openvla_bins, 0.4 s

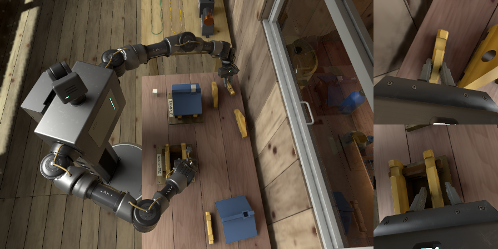R -10 187 1425, -5 -12 99, 100 -7 4, 47. L 260 -250 1698, 13 76 64, -94 29 -15, 22. Base. Camera 1428, 1 -44 -90

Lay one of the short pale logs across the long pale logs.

128 125 119 128 128 130 109 129 125 118 128 128 127 0 128 128 128
